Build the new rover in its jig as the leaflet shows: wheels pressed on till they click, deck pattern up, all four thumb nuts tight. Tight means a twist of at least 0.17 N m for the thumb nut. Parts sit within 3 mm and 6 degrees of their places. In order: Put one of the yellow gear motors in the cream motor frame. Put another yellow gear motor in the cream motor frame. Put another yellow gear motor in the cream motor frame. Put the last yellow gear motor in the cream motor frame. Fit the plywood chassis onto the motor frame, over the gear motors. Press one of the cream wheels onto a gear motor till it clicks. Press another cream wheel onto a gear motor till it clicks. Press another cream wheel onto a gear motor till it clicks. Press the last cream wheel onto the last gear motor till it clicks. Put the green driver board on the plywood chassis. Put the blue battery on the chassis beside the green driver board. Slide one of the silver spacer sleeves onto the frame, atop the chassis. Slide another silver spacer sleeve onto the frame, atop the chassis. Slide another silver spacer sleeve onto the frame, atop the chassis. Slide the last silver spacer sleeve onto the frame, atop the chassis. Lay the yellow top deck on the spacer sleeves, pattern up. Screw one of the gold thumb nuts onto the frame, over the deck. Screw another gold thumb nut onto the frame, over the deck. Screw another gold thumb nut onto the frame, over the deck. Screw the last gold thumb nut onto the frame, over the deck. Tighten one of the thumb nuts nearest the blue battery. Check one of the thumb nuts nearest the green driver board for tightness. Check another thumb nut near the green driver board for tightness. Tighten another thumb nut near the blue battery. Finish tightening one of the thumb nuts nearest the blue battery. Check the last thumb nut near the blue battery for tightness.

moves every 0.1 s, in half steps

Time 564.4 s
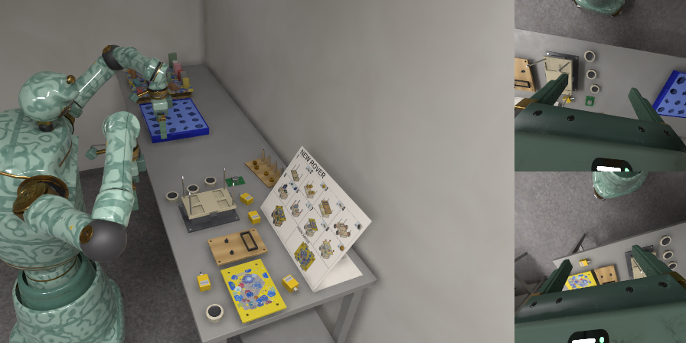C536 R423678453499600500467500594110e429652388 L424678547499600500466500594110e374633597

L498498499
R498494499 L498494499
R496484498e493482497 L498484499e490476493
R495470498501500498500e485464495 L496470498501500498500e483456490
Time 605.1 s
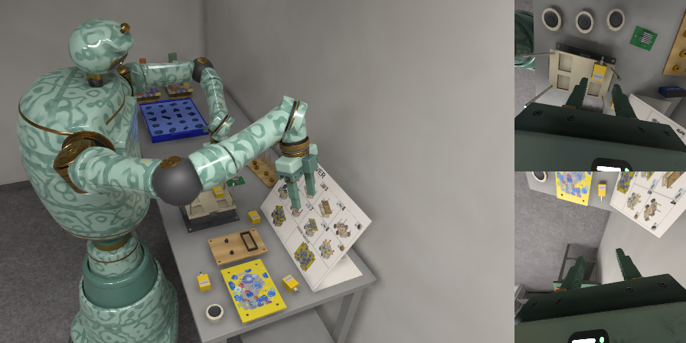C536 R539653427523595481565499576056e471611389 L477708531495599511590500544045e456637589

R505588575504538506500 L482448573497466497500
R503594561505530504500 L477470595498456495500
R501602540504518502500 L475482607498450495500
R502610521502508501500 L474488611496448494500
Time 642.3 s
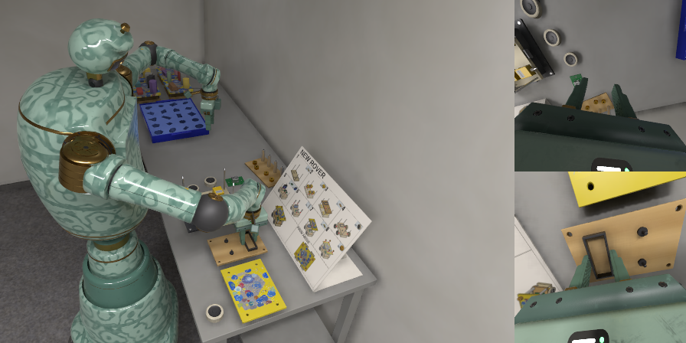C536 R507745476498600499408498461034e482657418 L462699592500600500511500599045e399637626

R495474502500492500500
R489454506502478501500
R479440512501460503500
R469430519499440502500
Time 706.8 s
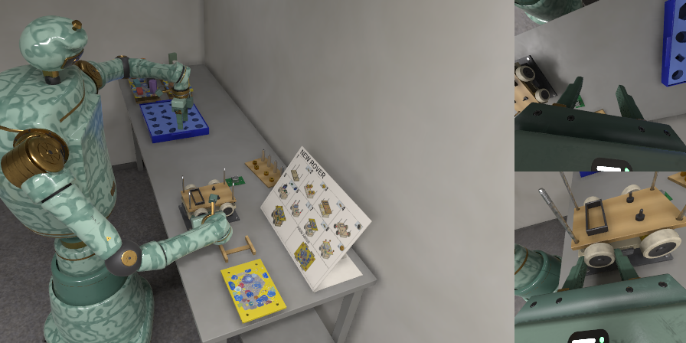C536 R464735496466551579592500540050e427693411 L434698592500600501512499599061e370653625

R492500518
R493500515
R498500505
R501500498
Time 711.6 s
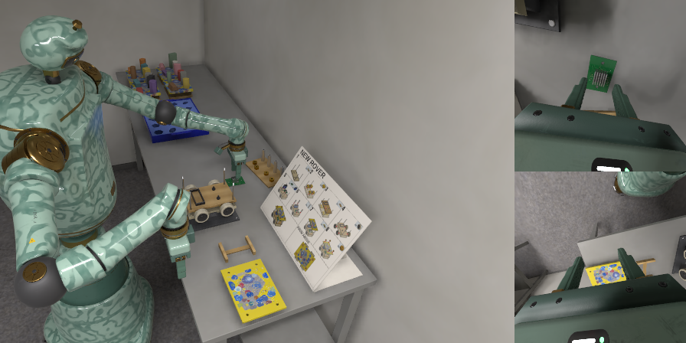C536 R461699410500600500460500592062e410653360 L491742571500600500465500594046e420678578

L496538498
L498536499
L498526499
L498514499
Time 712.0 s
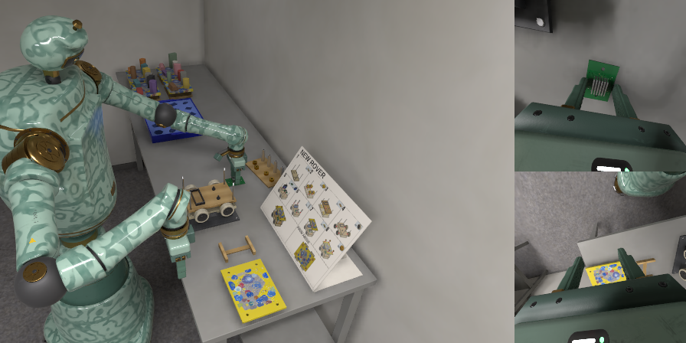C536 R461699410500600500460500592062e410653360 L491750570500600500465500594046e420679575

hold
L500500500
L500498500500500500464
hold
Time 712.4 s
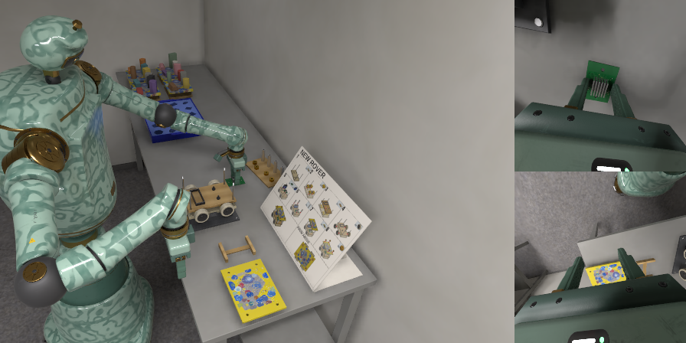C536 R461699410500600500460500592062e410653360 L491751570500600500465500594041e420679575

hold
L500500500
hold
hold
L500488500
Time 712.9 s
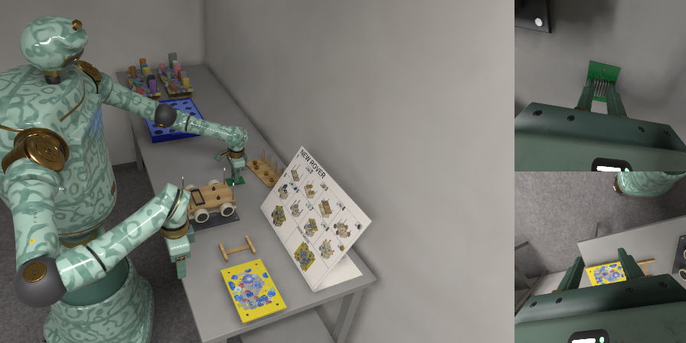C536 R461699410500600500460500592062e410653360 L491750570500600500465500594023e421679575

L500470500
L497442501
L496420498500502500500
L495400491500510500500
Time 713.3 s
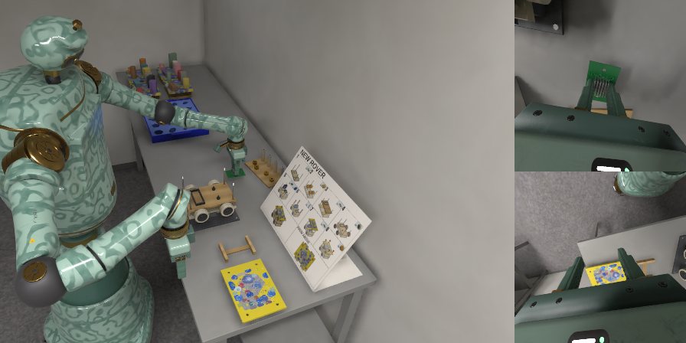C536 R461699410500600500460500592062e410653360 L490737570501600500466500594023e419678580

L492392479501520503500
L485392460501534503500
L478398442499550502500
L473406428499562502500
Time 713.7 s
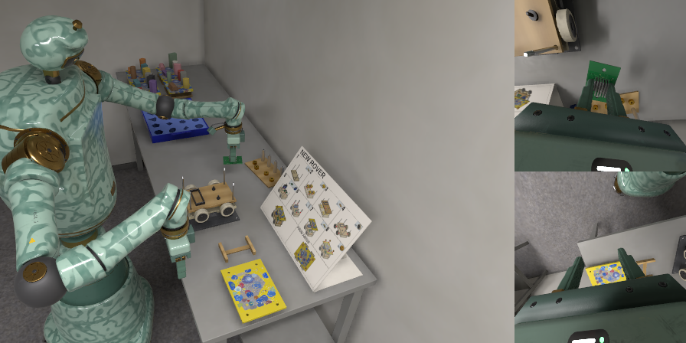C536 R461699410500600500460500592062e410653360 L487715560501600500494500600023e419674583

L472414421501570503500
L471426414501576503500
L469444409501578503500e525464487
L469468404499582502500e524470480
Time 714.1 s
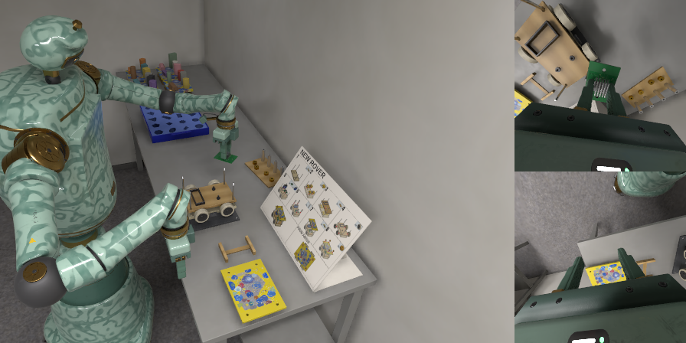C536 R461699410500600500460500592062e410653360 L482701542500600501547499588023e424668582

L467490404499584502500e520484472
L469512409499580502500
L472530417499570502500
L479552440500552500500e497534463
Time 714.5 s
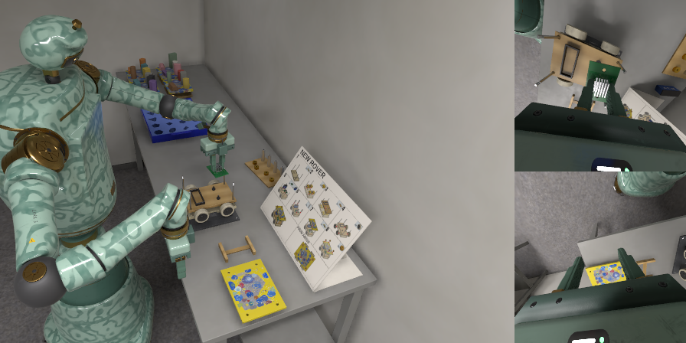C536 R461699410500600500460500592062e410653360 L476705524499600501586501550023e427668574

L485568460500534500500
L493572481498518499500
L498564495
L500540500
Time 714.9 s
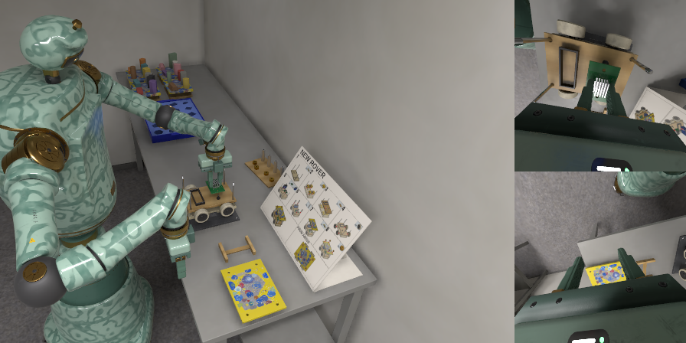C536 R461699410500600500460500592062e410653360 L474718520499600500592501540023e424677569

L499520502
hold
hold
L500500500
hold
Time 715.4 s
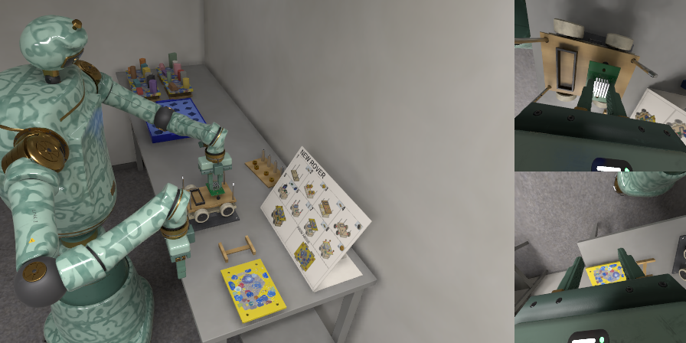C536 R461699410500600500460500592062e410653360 L474721520499600500592501540023e423679568

hold
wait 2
L500502500
L501504503
L501508503
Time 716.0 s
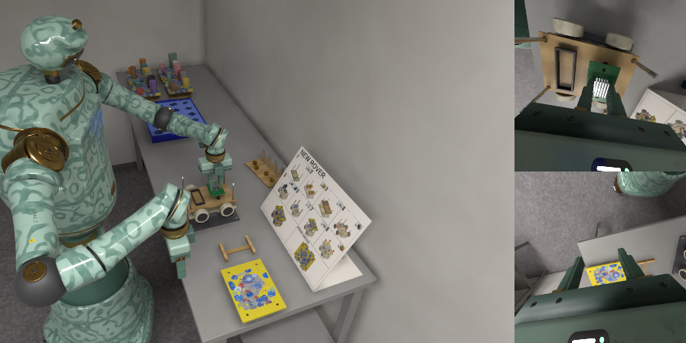C536 R461699410500600500460500592062e410653360 L475722520499600500592501540023e422679568

L501512503501498498500
L502512501
L500510500
L500506500
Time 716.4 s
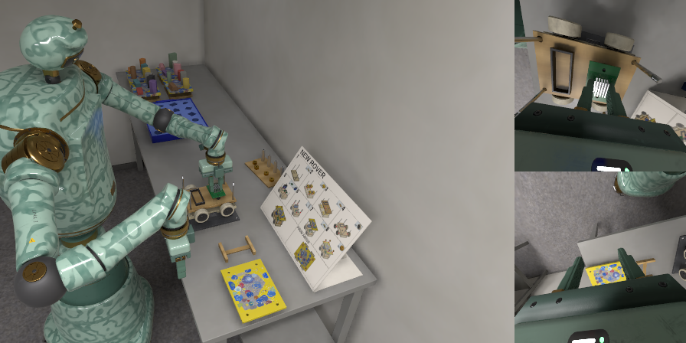C536 R461699410500600500460500592062e410653360 L475724521500600501591500541023e422680568

L500504500
hold
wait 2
L498500499
L498502499
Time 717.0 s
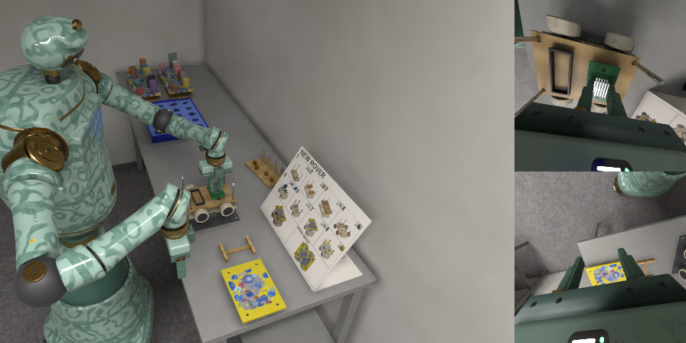C536 R461699410500600500460500592062e410653360 L475725521500600501591500541023e422681568

L500506500
L500506500
L500504500
L497502501
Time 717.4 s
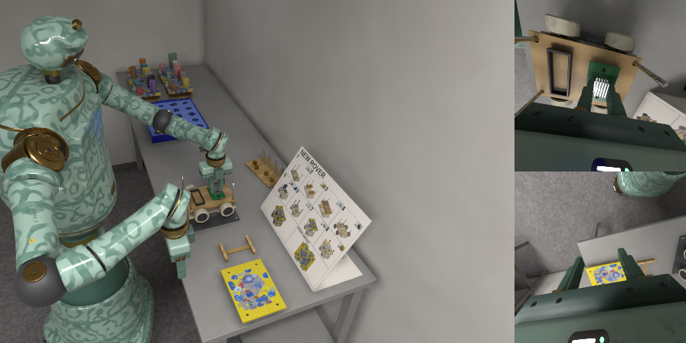C536 R461699410500600500460500592062e410653360 L475726521500600501591500541023e421681567

L497502501
L500500500
hold
hold
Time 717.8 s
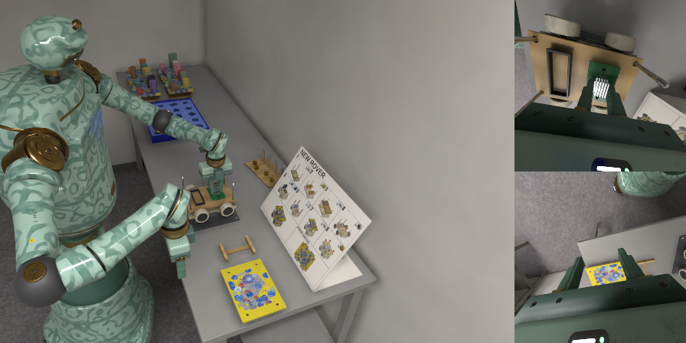C536 R461699410500600500460500592062e410653360 L475727521500600501591500541023e421681567

L500500500500500500511
hold
hold
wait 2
L497498501
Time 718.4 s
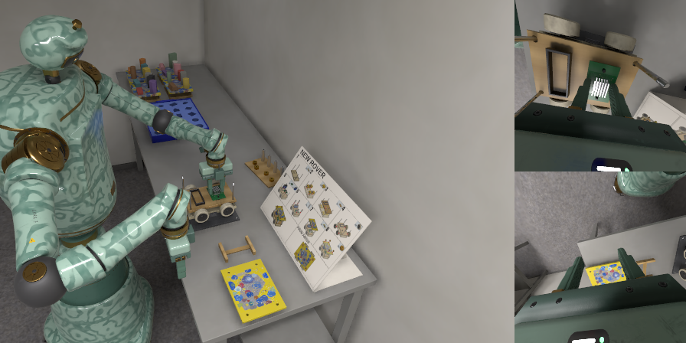C536 R461699410500600500460500592062e410653360 L475727521500600501591500541034e421681567

hold
hold
hold
L500488500
L500474500
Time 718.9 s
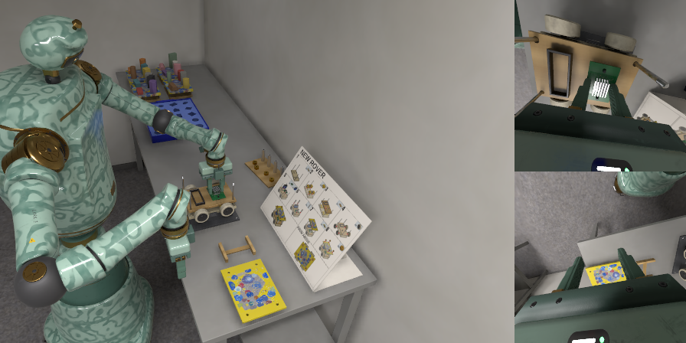C536 R461699410500600500460500592062e410653360 L475726521500600501591500541034e421681568

L500450500
L499428502
L501414512498498499500e521456521
L507414523497496497500
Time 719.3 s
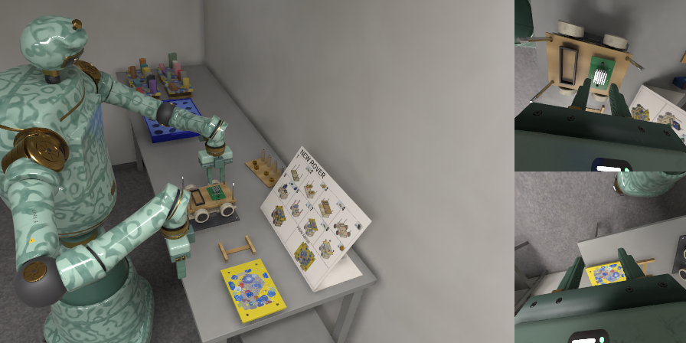C536 R461699410500600500460500592062e409653360 L475712521501600500591499541034e425674571

L517430545494490493500
L525452566490486489500
L533474587486480487500
L536490600483478484500e461524552
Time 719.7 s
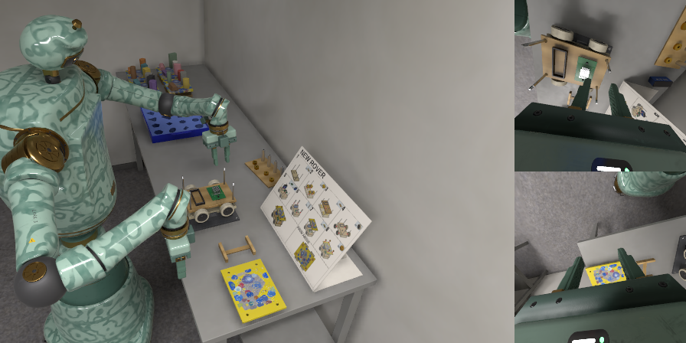C536 R461699410500600500460500592062e409653360 L481701535509599494586496550034e423670582

L535508593485480484500e456536539
L531524578488482488500
L522538554491488491500
L513548534494492493500
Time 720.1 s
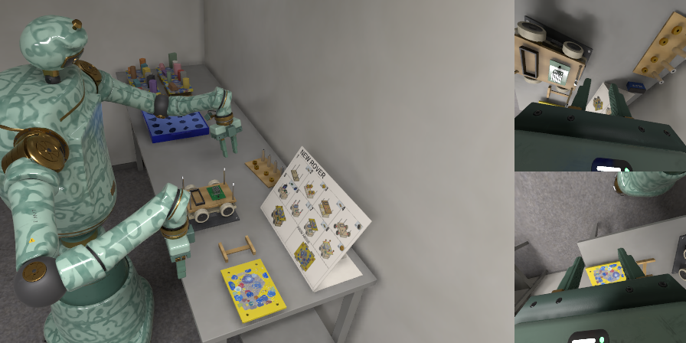C536 R461699410500600500460500592062e409653360 L487704550518597486579494561034e415676588

L506542516
L500530504
L498516499
hold
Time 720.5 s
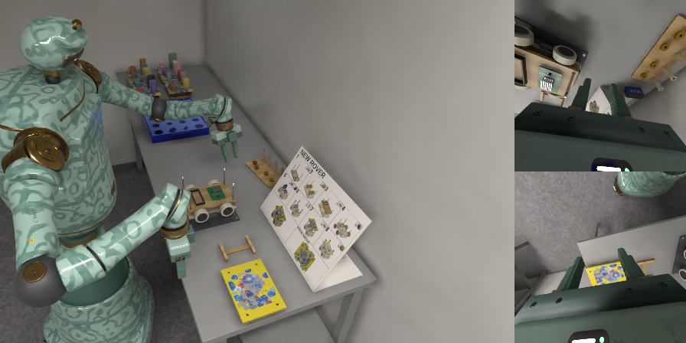C536 R461699410500600500460500592062e410653360 L488713553520597485578493563034e412680587

hold
hold
B501501498
B505502492
B510504484
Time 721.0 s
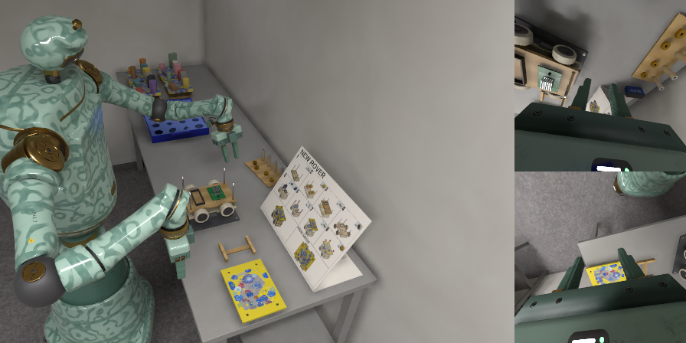C536 R460698409500600500461500592062e409653360 L489712552520597485578493562034e414680587

B515506477
B520508470
B524509465
B525509462
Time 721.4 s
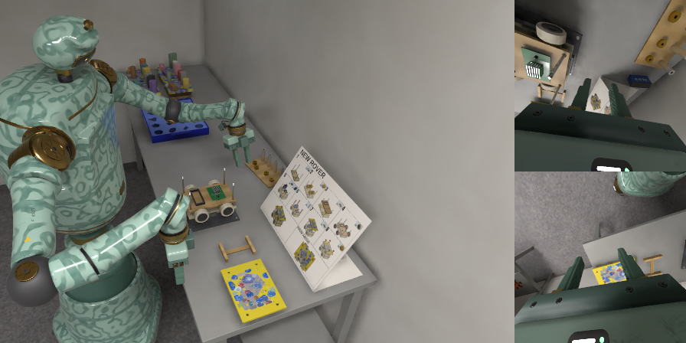C536 R461699406500600500468500595062e406653360 L499713546519597484582493556034e429680586

B526509460
B525509461
B524509464
B521508469
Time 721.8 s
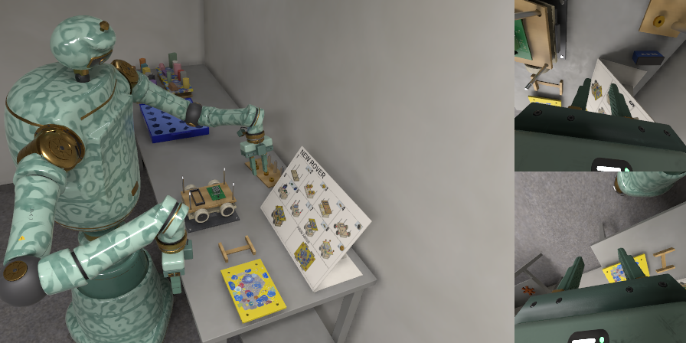C536 R461699399500600500480500598062e401653361 L517713533517597482589493545034e450680582

B516506476
L498498499 B510504484
B505502492
hold
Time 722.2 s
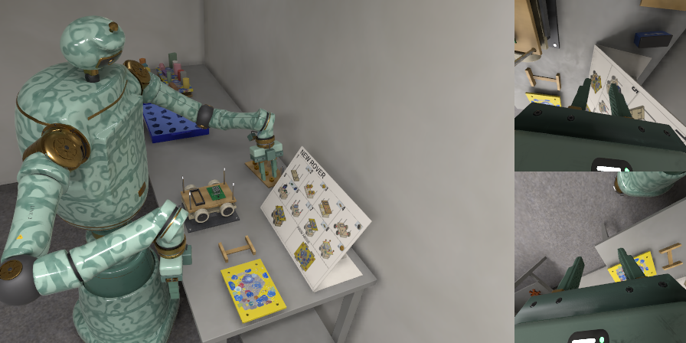C536 R461699396500600500485500599062e399653361 L524713527516597481591493541034e460680580

hold
hold
L497492503
L492484507498498499500
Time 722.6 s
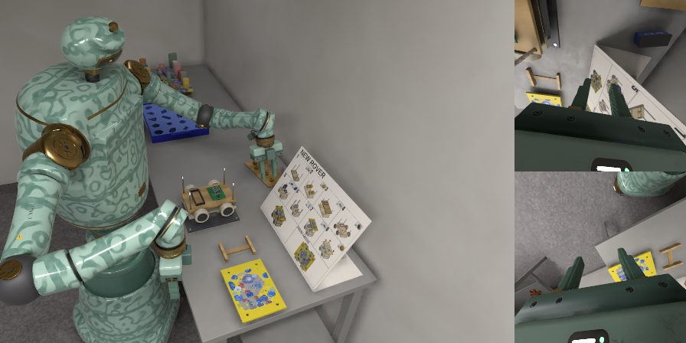C536 R461699396500600500485500599062e399653361 L523712528516597480591493541034e460680580

L479488521496496498500
L466500537493494497500
L452520553488490497500
L446538566485486495540
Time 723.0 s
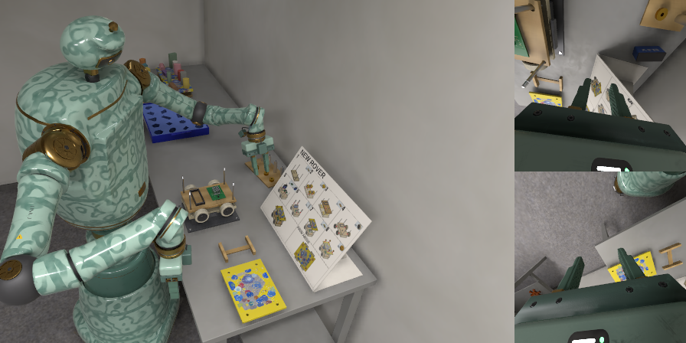C536 R461699396500600500485500599062e399653361 L515714536520595475588494547034e452682590

L468548567485486495540
L503550561485486495540
L550548549485488495523e478522495
L585544541486490496500
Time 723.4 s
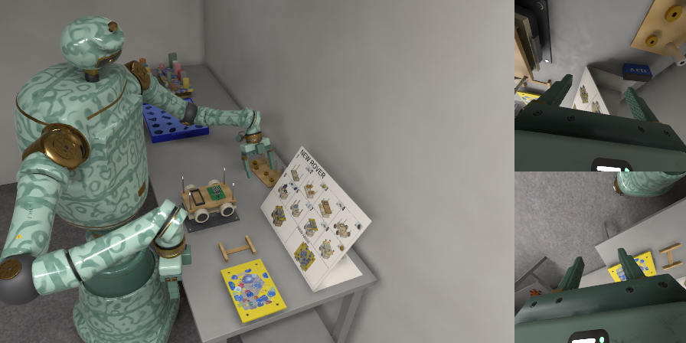C536 R461699396500600500485500599062e399653361 L520724548526591467583497556097e441688597

L603540534488490497500
L606536533489490495500
L591528526491490496500
L571522519493492497500
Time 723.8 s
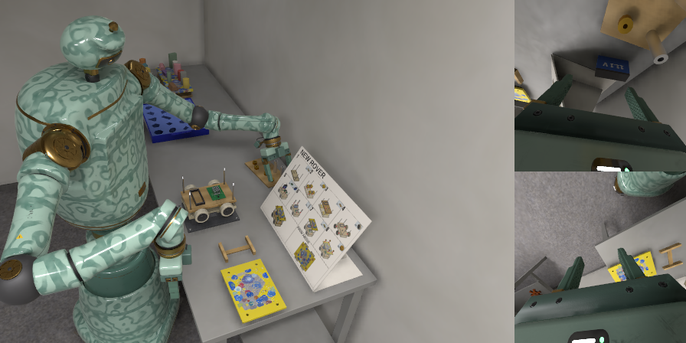C536 R461699396500600500485500599062e399653361 L538731554529588462580500560097e451686587

L543512511
L522504505499498497500
L508500501
hold
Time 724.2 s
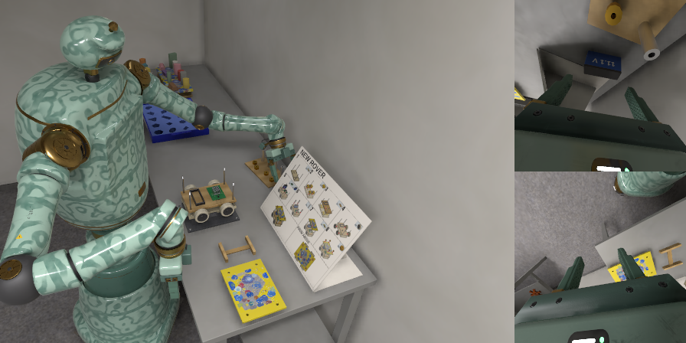C536 R461699396500600500485500599062e399653361 L544733556531587461578500562097e455684584

hold
hold
hold
L500504500500498500500
L503512499
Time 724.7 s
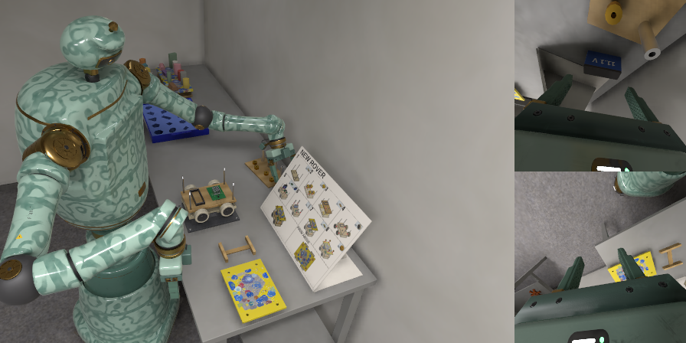C536 R461699396500600500485500599062e399653361 L544733556531587461578500562097e455684584

L503526497500496500500
L504536495
L502540496500498500500
L502536496500498500500
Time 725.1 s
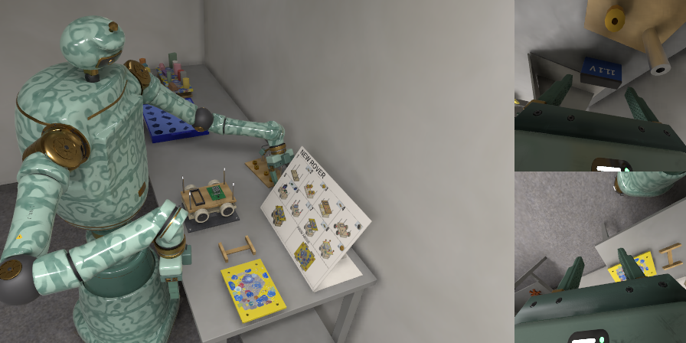C536 R461699396500600500485500599062e399653361 L545740555532587461577500564097e456684581

L501528498
L500516500
L499506502
L497502501
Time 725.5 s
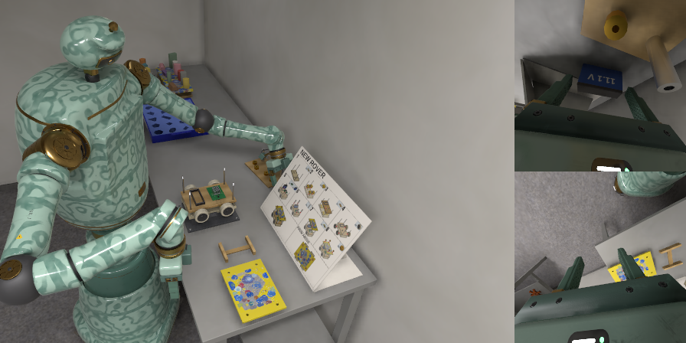C536 R461699396500600500485500599062e399653361 L545745555532587462577500564097e456685579

hold
L500500500500498500463
hold
hold
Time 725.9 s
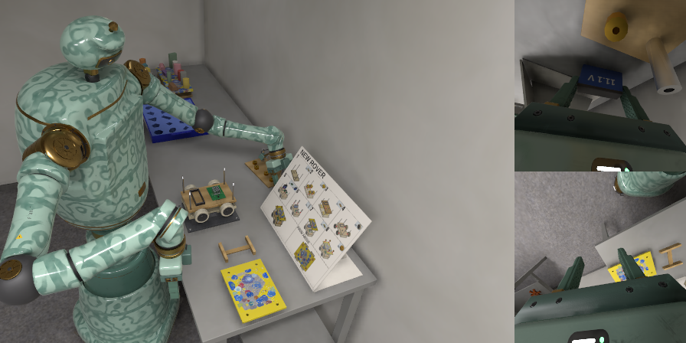C536 R461699396500600500485500599062e399653361 L545745555532587462576500565073e456685579

hold
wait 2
L498486499
L498470499
L496444498500504500500
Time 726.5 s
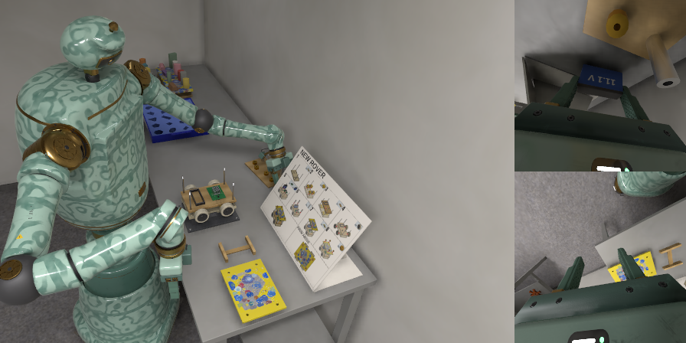C536 R461699396500600500485500599062e399653361 L545742555532587462576500565074e456685580

L490422498501506498500
L475410488504516500500
L454408479508528501500
L432416467512540503500
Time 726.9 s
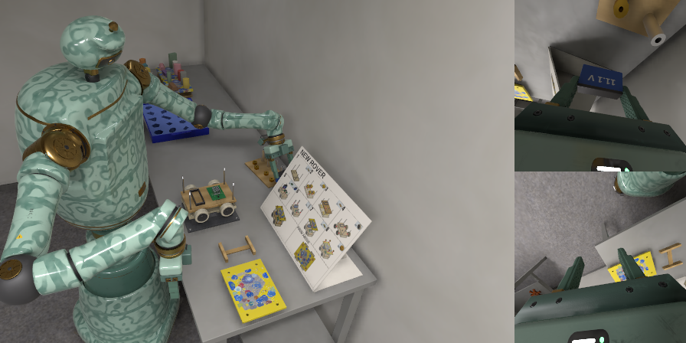C536 R461699396500600500485500599062e399653361 L540725552528588462583497556074e454683587

L413426458515550505500
L404432454515558505500
L401434453513562506500
L399436452510564507500
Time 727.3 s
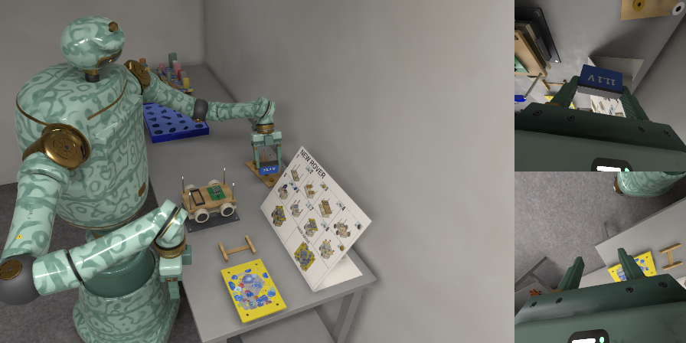C536 R461699396500600500485500599062e399653361 L521710543512593464598495520074e452680593

L399436452509564509500
L395446450507566508500
L392458448503568508500e516476503
L387474449498570510500e511488494
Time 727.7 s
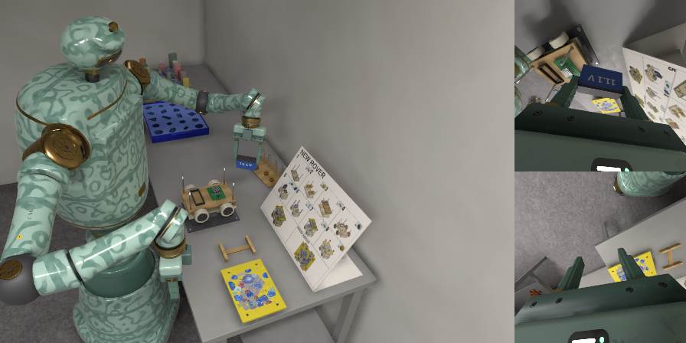C536 R461699396500600500485500599062e399653361 L502700534494595468598499479074e455673596

L383486447495572511500e512494488
L383494444492574512500e511502481
L384498445490572513500e511510472
L392508448487566514500e509514471
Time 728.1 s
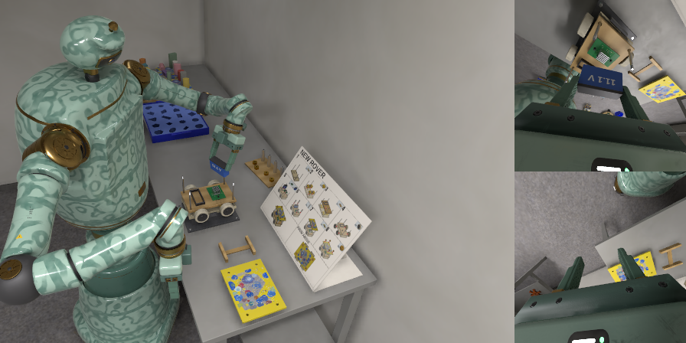C536 R461699396500600500485500599062e399652361 L475697521469591474569503428074e457674593

L404522456486558511500e503520473
L429544468490544508500
L453562478492528507500
L476568489496514505500
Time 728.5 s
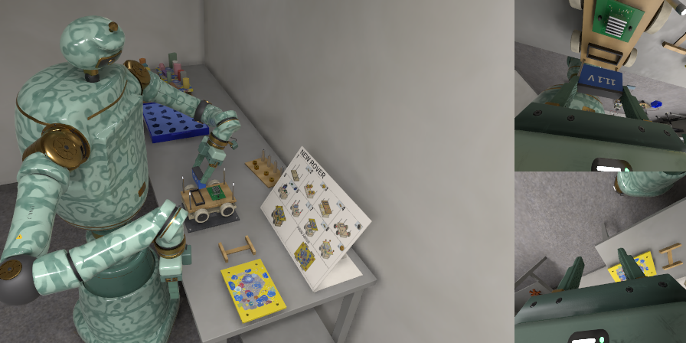C536 R461699396500600500485500599062e399653361 L460706514455587480543501410074e456681587

L490560498
L499540502
L500520500
hold
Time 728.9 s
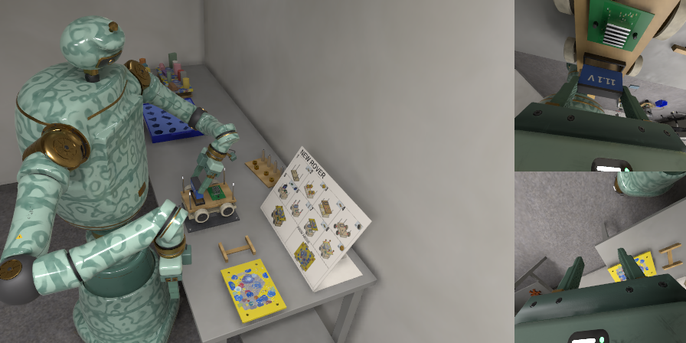C536 R461699396500600500485500599062e399653361 L459715514454587480540501409074e451687586

L500500500
hold
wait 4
L498502499
L498506499
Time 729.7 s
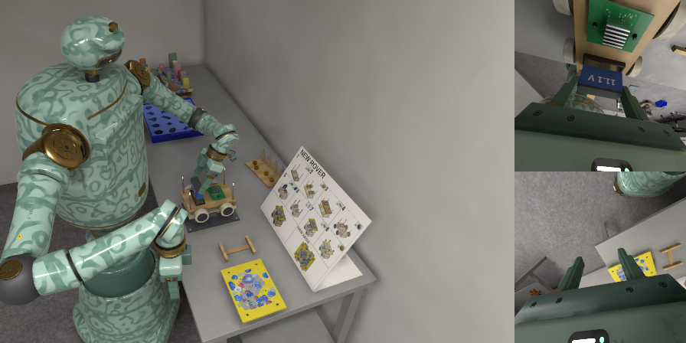C536 R461699396500600500485500599062e399653361 L459716514454587480541501409074e451687586

L498510499
L500512500e487514494
L500512500e488514492
L500510500e493510497
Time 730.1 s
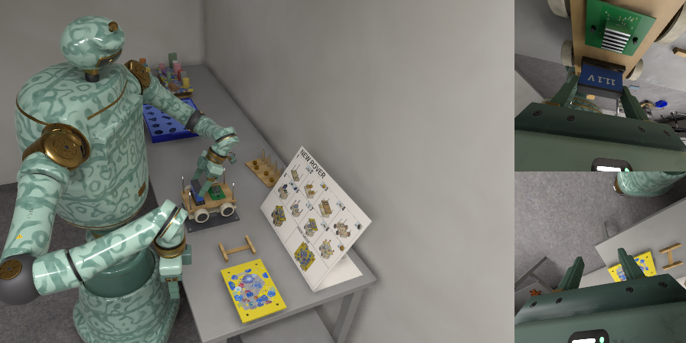C536 R461699396500600500485500599062e399653361 L459718513454587480541501409074e449689585

L500508500e496506500
hold
hold
hold
L500502500
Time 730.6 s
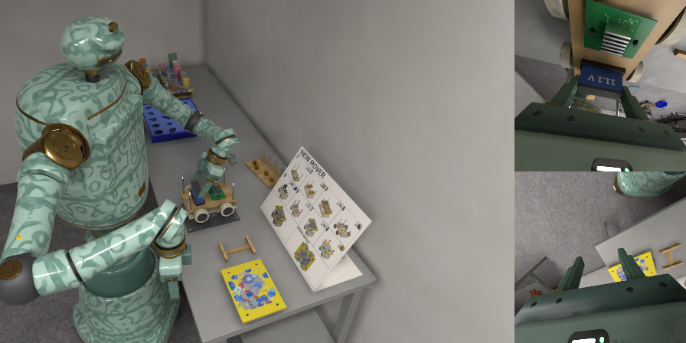C536 R461699396500600500485500599062e399653361 L459720513454587480541501409074e448690584

L500504500
L498506499
L497506501
L499506502
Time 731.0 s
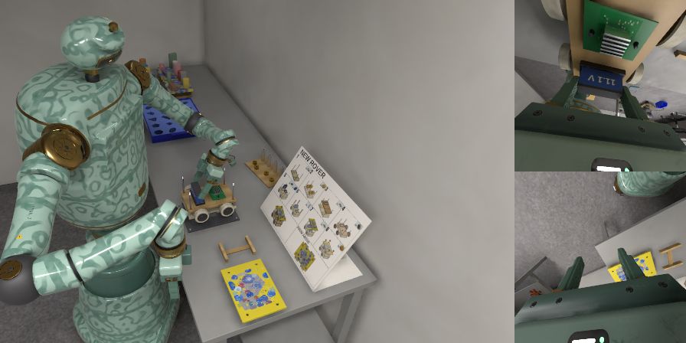C536 R461699396500600500485500599062e399653361 L459721513454587480541501409074e448691584

L500504500
hold
hold
hold
